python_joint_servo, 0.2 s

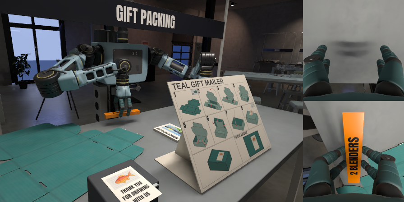R joints 52 53 -60 140 74 -105 90, 309 -156 56, 0 0 -100, 98 -19 0, 29, tips 19 -22 130, 19 23 131, -19 23 131, -19 -22 130. L joints 52 43 -40 103 66 -116 133, 476 238 94, 0 0 -100, 1 -100 0, 112, tips 19 66 131, 19 -66 131, -19 -66 131, -19 66 131. Torso joints 600. Base. Camera 1059 -600 349, -74 62 -26, 63 78 3
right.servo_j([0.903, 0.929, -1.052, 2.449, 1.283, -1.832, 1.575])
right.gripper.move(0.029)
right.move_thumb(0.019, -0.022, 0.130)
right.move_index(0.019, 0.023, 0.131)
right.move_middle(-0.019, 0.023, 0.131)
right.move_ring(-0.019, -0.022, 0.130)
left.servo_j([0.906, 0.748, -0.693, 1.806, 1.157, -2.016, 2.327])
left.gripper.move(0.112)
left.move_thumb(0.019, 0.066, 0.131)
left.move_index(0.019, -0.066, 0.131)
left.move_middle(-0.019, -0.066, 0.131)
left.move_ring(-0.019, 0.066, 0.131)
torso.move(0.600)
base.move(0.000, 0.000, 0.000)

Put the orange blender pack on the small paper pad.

right.servo_j([0.940, 0.889, -1.077, 2.397, 1.286, -1.834, 1.651])
right.gripper.move(0.014)
right.move_thumb(0.019, -0.014, 0.128)
right.move_index(0.019, 0.011, 0.127)
right.move_middle(-0.019, 0.011, 0.127)
right.move_ring(-0.019, -0.010, 0.127)
left.servo_j([0.906, 0.748, -0.693, 1.804, 1.157, -2.016, 2.326])
